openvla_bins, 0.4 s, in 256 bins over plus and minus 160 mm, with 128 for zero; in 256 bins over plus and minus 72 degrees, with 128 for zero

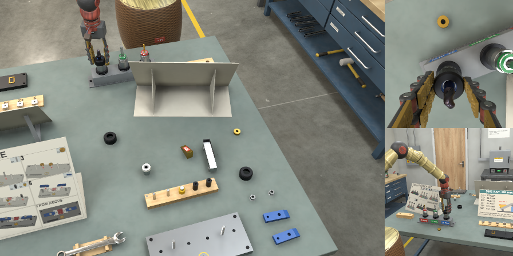R -406 -305 1571, -4 65 76, 100 5 1, 48. Base. Camera 1146, 4 -64 -76

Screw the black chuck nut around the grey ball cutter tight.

128 128 128 128 128 128 122 128 128 128
